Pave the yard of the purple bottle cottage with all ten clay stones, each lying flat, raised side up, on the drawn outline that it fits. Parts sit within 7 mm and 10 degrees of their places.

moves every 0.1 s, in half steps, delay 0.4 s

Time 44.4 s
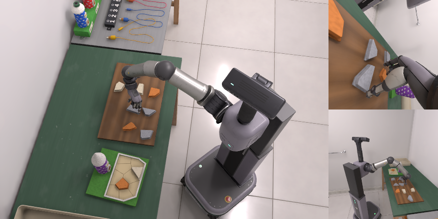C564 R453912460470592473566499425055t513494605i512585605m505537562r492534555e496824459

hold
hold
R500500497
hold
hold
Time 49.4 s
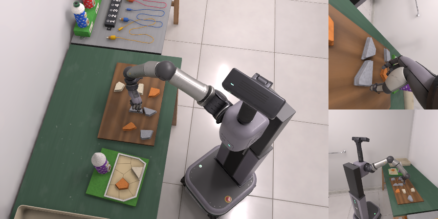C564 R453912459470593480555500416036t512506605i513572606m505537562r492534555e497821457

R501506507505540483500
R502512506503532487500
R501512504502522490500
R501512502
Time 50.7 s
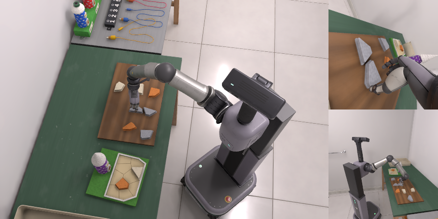C564 R454914463483599498513500401038t512505605i513573605m505537562r492534555e497820453

R502518499i500495500
Rt500503500i500495500
Rt500503500i500495500
Ri500495500
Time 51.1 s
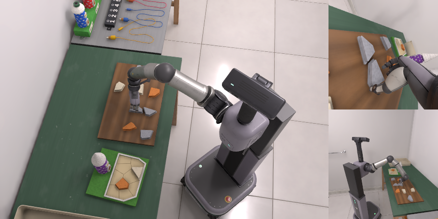C564 R454918463483598498512500401035t512506605i513571605m505537562r492534555e496821454

Rt500501500i500498500
Rt501506499i501494499m500500498r500500498
Rt501508499i501493499m500500497
R502494499t501509499i501492499r500500497
R502486499t500509499i500491499m500500497
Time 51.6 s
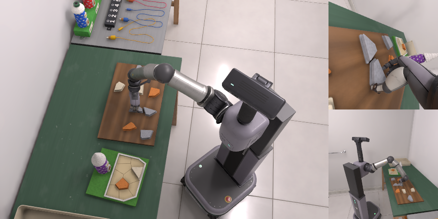C564 R454920463483598498512500401030t512509605i513566605m505537562r492534555e496823455

R502474496500502500500r500500498
R502462490500504500500m500500497r500500498
R502452477500512500500r500500498
R503446456500522500500e526446471
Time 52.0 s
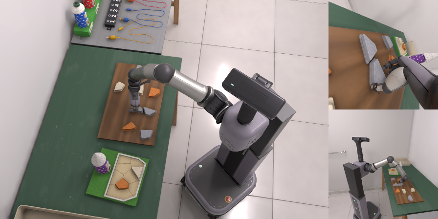C564 R454919463483598498512500401029t513510604i513565605m505537559r492534553e496823455

R504450432500534500500m500500498r500500498
R503458412500542500500
R503470402500546500500
R500484396500548500500m500501498r500501499
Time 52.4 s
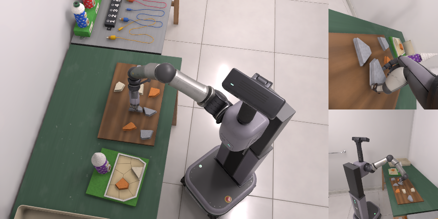C564 R454914461483598499508500400029t512510604i512565605m505537556r492534551e497819452

R498492396500550500500
R498496396500550500500
R496498397500550500500r500501499e525474458
R493498397500548500500
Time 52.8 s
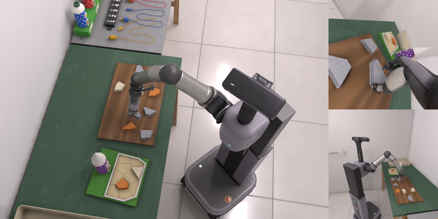C564 R454907448483598503486501401029t512510604i512565605m505537555r492534549e502809445

R490498397500548500500
R489498398500548500500
R487498399500548500500
R485498399500550500500
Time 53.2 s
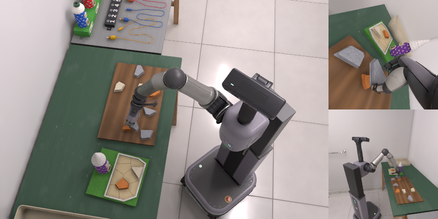C564 R453907431484598508459501409029t512510604i512565605m505538553r492535548e507803436

R482500399500550500500
R479500398500550500500
R477500400498548501500
R475498399498548501500
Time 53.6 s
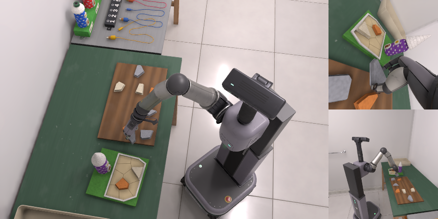C564 R451907415487598512436501423029t512510604i512565605m505538553r492535548e510801427

R473498401498548501500
R470498400500550500500
R469500402500550500500
R466504401500548500500
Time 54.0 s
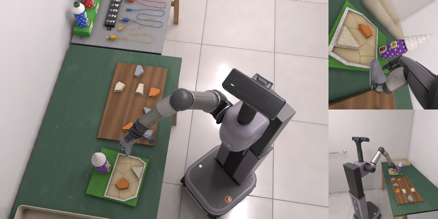C564 R447907399491598515417501444029t512510604i512565605m505538553r492535548e513803411

R466510404500548503500
R467516409500546503500
R472522422498540501500
R480524444500532500500
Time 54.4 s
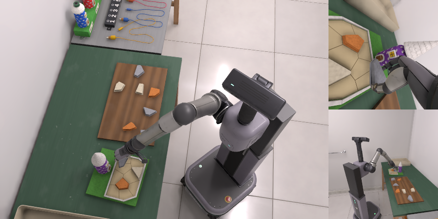C564 R442907383496598517405501469029t512510604i512565605m505538553r492535548e516809398

R488522466500520500500
R496518485
R499512496
hold
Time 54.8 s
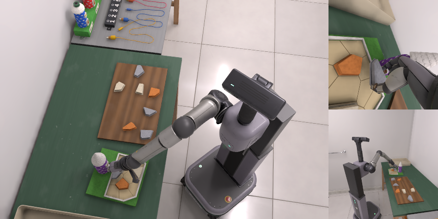C564 R437910369500598518400501494029t512510604i512565605m505538553r492535548e515820388

hold
hold
hold
hold
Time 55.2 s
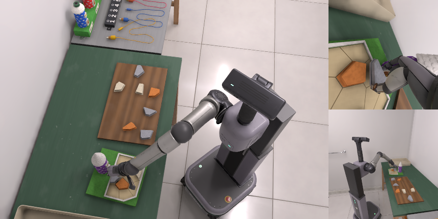C564 R435913366501598518400501500029t512510604i512565605m505538553r492535548e514826385

hold
R503496500
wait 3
R503504500498502501500
R503510500497502503500
R503518500
R502520499
R502520499t499509500r499501499
